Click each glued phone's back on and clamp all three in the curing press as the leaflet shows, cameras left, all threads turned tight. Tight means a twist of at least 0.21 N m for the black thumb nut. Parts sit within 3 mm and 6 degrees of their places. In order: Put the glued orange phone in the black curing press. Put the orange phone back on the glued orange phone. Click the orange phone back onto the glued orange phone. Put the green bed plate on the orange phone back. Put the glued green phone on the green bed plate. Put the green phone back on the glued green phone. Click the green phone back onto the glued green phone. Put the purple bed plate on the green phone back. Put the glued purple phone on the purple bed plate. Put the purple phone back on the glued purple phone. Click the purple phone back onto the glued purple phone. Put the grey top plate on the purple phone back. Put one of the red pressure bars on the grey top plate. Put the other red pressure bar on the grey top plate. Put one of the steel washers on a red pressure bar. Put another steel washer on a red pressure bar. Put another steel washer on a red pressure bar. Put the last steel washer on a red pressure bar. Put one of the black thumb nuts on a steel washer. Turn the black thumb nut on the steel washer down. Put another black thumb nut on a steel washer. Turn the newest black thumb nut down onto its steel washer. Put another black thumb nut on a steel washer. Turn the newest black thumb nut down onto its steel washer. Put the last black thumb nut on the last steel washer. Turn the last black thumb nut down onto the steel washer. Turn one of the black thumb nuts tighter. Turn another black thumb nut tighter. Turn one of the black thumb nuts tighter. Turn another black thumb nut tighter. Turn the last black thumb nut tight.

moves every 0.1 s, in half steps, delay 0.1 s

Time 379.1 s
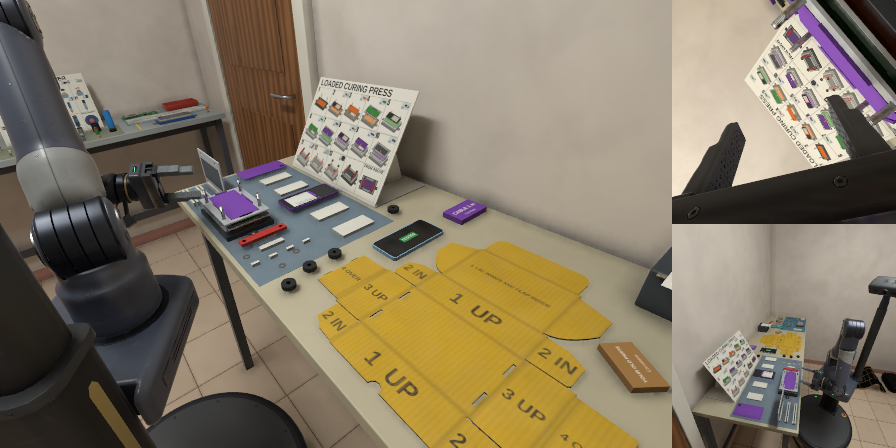C530 R416579440598511518483589542078e370493410

R517478501544552532500
R520488501543554533500
R523496501541552532500
R524502502541552529500
R524504502542552530500
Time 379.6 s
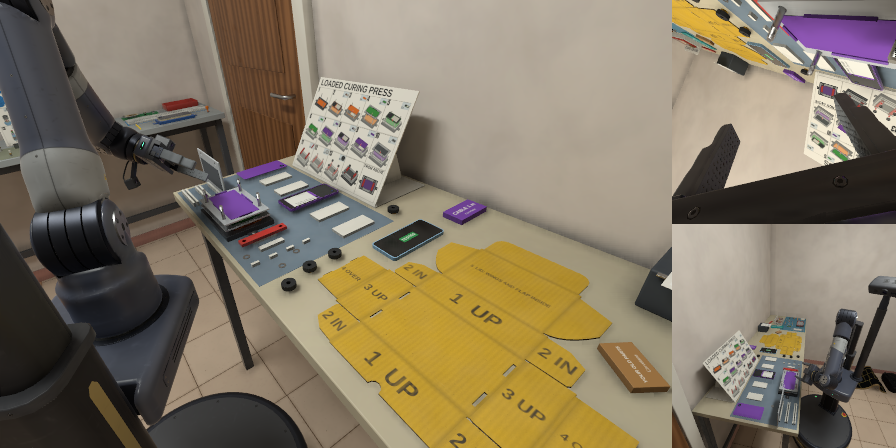C530 R420574441589541480491559580084e385486401

R523504504542552530500
R522504505542552530500
R519506505541554529500
R519508505541556526500
R517512504540556524500
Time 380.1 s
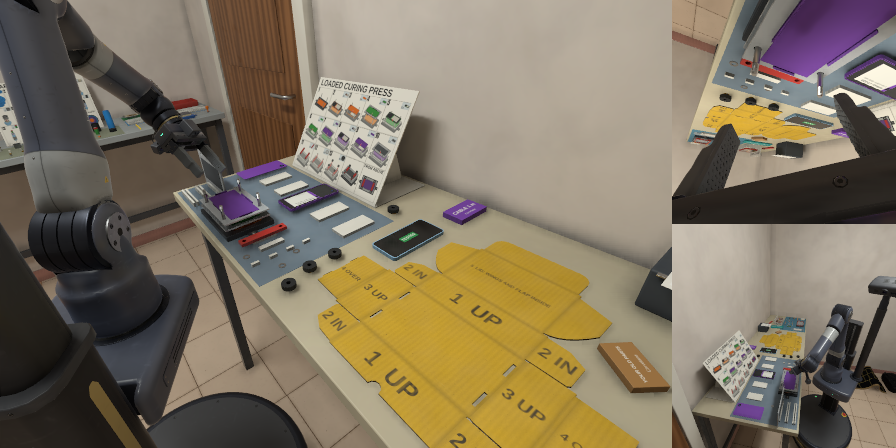C530 R426576442558574465525525594084e394483394

R514512502539558522500
R513512500539560519500
R514512502539560519500
R514514502537560518500
R514514502537560518500
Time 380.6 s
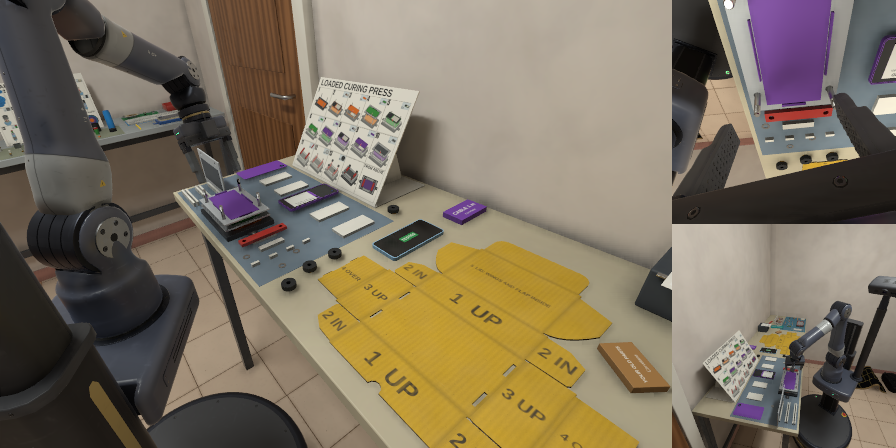C530 R430579442522594475570502571084e399481387

R515512504539560519500
R516510506536558520500
R510506503522534511500
R503500500506510502500
R500498500500500500500
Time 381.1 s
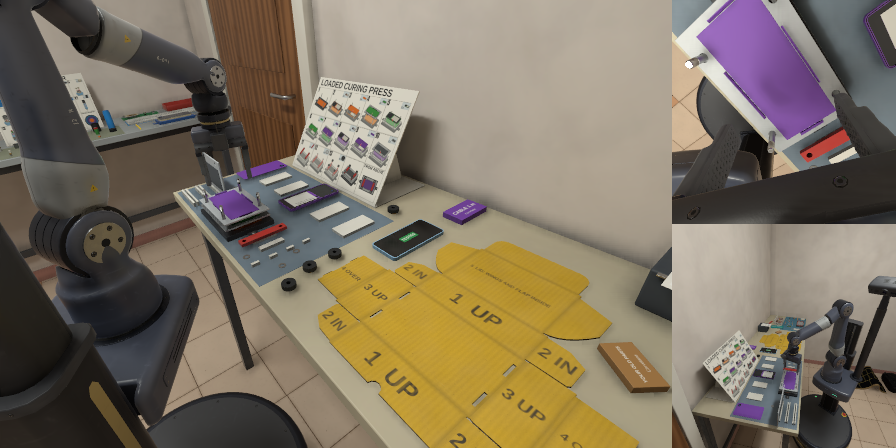C530 R434582443500600500596500529084e400480380

hold
R506502502500504500500
R533514517500528500500
R563526534500552500500
R579532543500562500500
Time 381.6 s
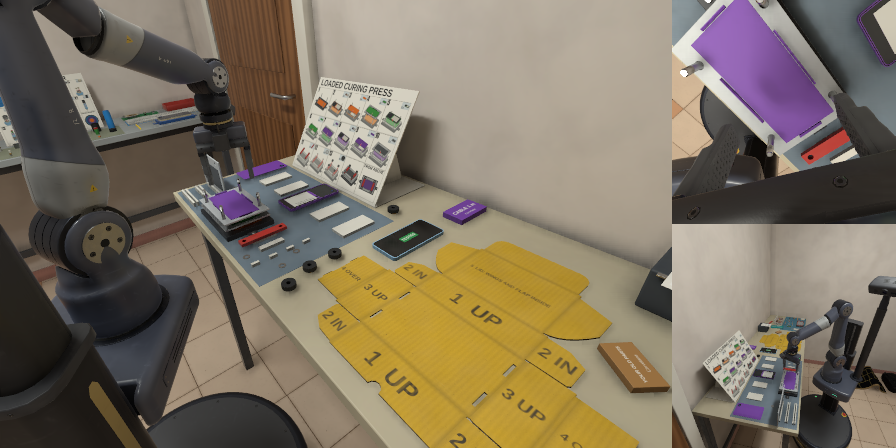C530 R436583445500600501598500520084e402481382

R582530543500564500500
R582530543500566500500
R580532544500566500500
R579530543501564498500
R579530543501564498500
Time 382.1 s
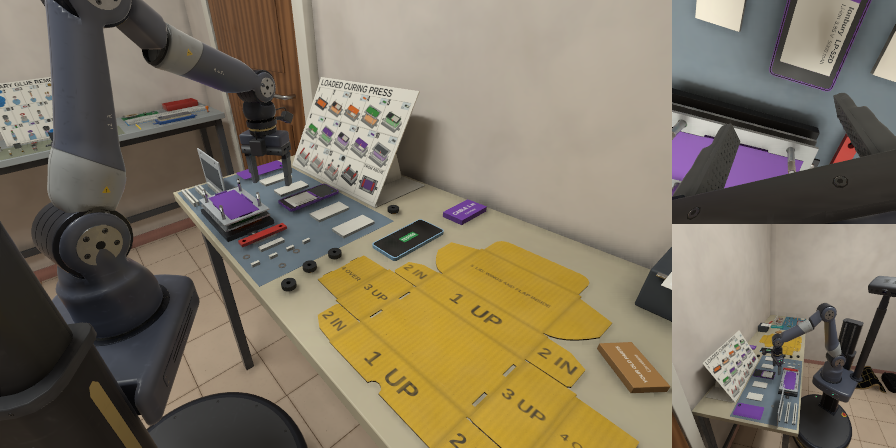C530 R456591455500600500594500466084e417488400

R579530543500564500500
R573528538500560500500
R544518522501536498500
R515506507
hold
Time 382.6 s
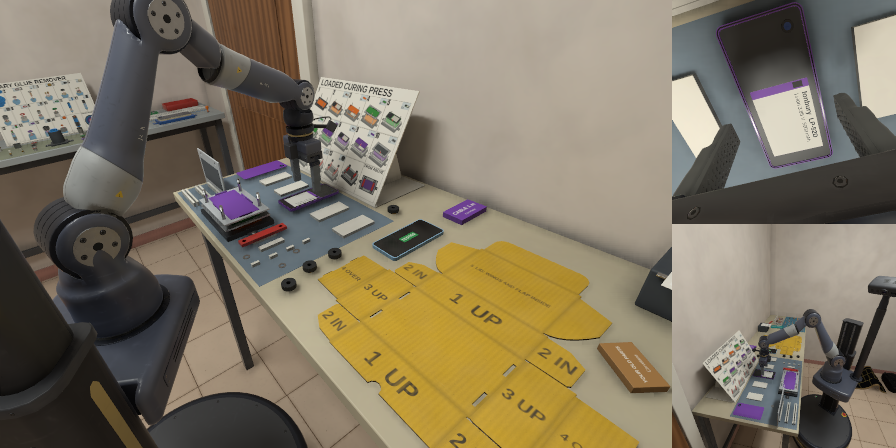C530 R477599467500600500560500420084e430498411

hold
R498498499500500500500
R498498499
R488498490
R468498476
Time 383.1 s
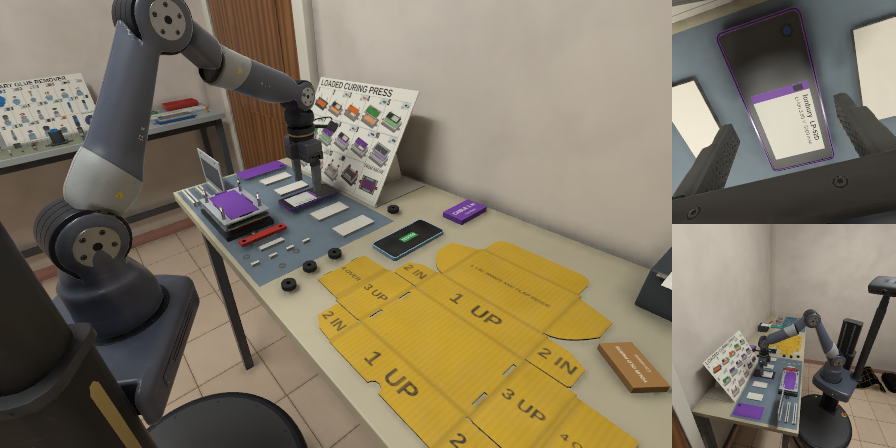C530 R477599467500600500559500419084e430498412

R456498465
R453498463
R462498471
R480498486
R495500496
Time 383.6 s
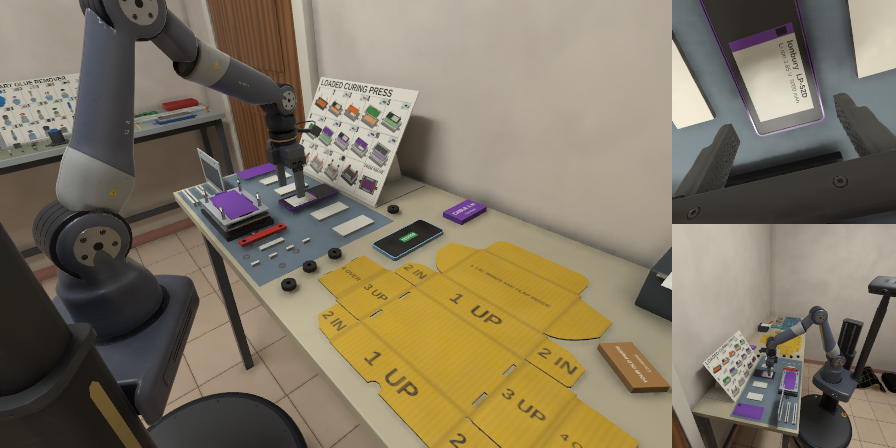C530 R467599459500600501559500420084e424492405

hold
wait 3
R499498502
hold
hold
hold
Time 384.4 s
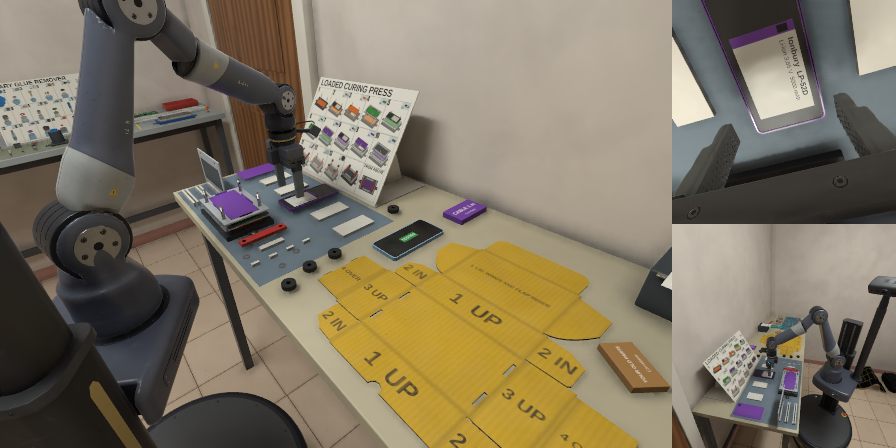C530 R467599459500600500559500420084e423492405

R520500514
R539500528
R547500534
R543498533
R527498520
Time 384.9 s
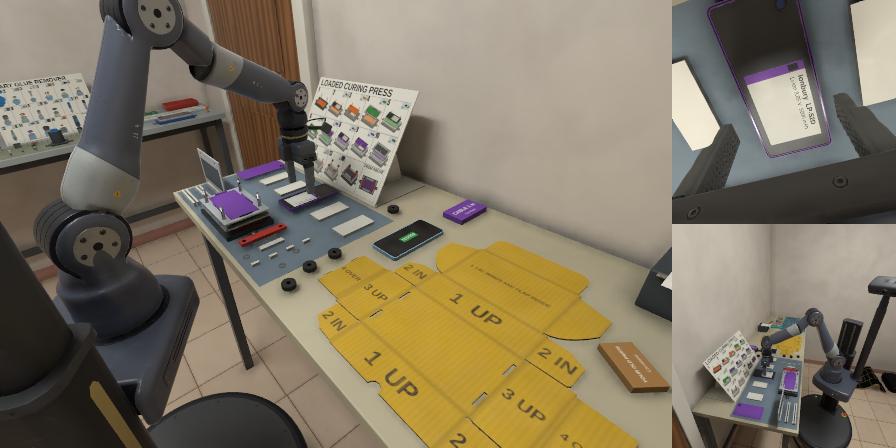C530 R475599465500600500559500420084e428496409

hold
hold
hold
hold
hold
R482502485
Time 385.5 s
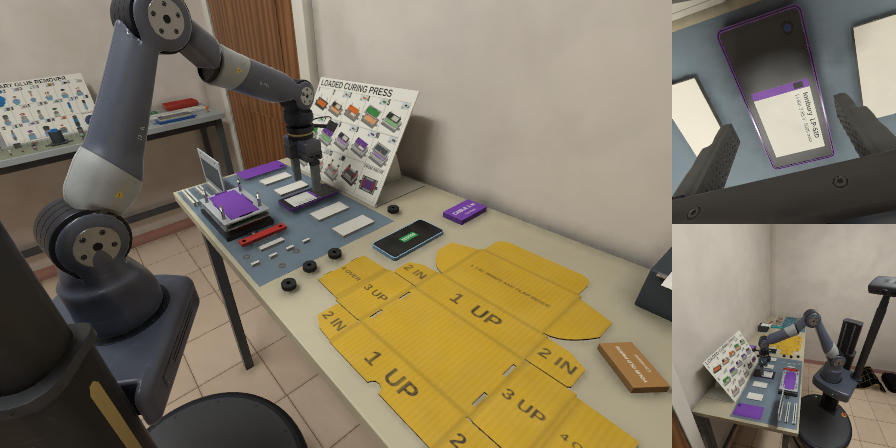C530 R477599467500600500559500420084e430498411

R464504472
R457504467
R460504469
R471512478
R483520489
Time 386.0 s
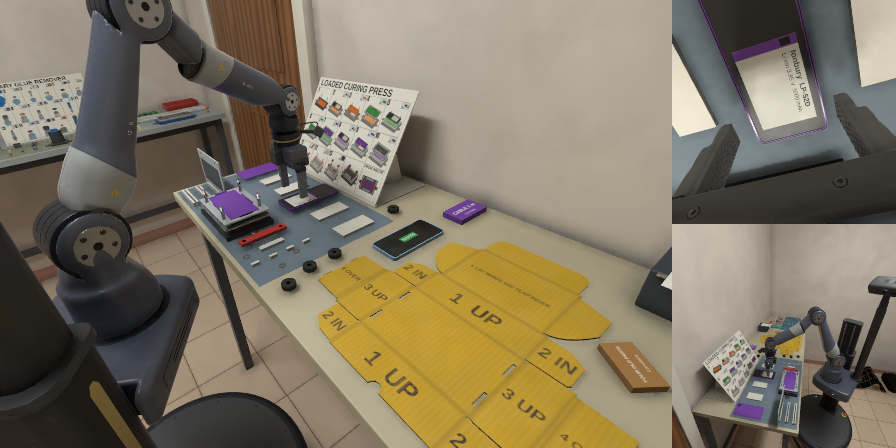C530 R468600460500600501559500420084e425493407

R492522494
R497522497
R498522499
R500522500
hold
